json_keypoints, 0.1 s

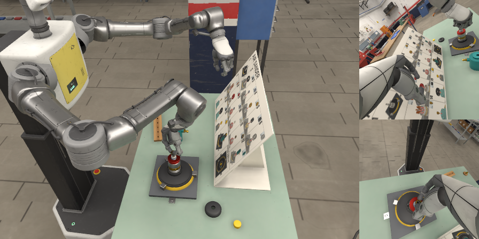R 577 -246 143, 9 -36 -93, -73 61 -31, 3, tips 17 37 122, 19 64 124, 7 49 68, -11 47 60. L 731 139 254, 0 0 -100, -54 84 0, 15, tips 16 -29 122, 18 -72 124, 7 -47 80, -11 -44 71. Base. Camera 729 -917 910, -13 74 -66, 99 14 -4
{"right": {"points": [565.6, -203.5, 254.3, 585.4, -253.4, 146.4, 568.6, -239.5, 139.3], "thumb": [17.4, 37.0, 122.4], "index": [18.8, 63.5, 123.5], "middle": [6.7, 48.8, 67.6], "ring": [-10.8, 47.0, 60.3]}, "left": {"points": [730.9, 138.7, 373.7, 721.5, 153.4, 253.7, 740.3, 124.3, 253.7], "thumb": [16.1, -28.7, 121.8], "index": [17.9, -72.5, 123.9], "middle": [6.9, -46.7, 80.0], "ring": [-10.8, -43.7, 71.3]}, "base": [0.0, 0.0, 0.000]}

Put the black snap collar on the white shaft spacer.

{"right": {"points": [566.1, -204.0, 245.8, 584.7, -252.8, 137.3, 570.0, -240.6, 131.2], "thumb": [18.4, 48.2, 117.4], "index": [20.0, 56.2, 121.0], "middle": [6.8, 48.0, 68.2], "ring": [-10.8, 47.1, 60.4]}, "left": {"points": [731.4, 138.8, 373.6, 722.0, 153.3, 253.6, 740.7, 124.4, 253.6], "thumb": [16.2, -28.6, 121.8], "index": [17.9, -72.4, 123.9], "middle": [6.9, -46.8, 80.2], "ring": [-10.9, -43.9, 71.0]}, "base": [0.2, -0.1, 0.000]}
